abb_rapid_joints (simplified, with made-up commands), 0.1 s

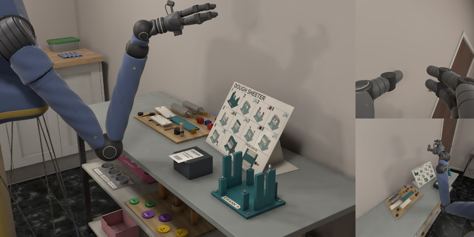R joints 30 2 3 135 30 -59 42, 793 -397 600, 92 -32 21, -37 -87 31, 46, tips 0 -36 176, 15 33 177, -15 33 177. Torso joints 748. Base. Camera 195 -2004 812, 26 90 -34, 96 -28 -3
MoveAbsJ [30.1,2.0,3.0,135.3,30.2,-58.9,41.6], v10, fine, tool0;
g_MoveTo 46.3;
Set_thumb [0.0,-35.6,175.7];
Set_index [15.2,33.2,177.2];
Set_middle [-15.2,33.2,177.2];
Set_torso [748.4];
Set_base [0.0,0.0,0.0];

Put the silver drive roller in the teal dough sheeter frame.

MoveAbsJ [25.2,7.7,0.9,137.0,17.4,-61.8,54.6], v300, fine, tool0;
g_MoveTo 50.0;
Set_thumb [0.0,-37.6,176.3];
Set_index [15.2,36.2,178.2];
Set_middle [-15.2,36.2,178.2];
Set_base [0.1,0.1,0.0];
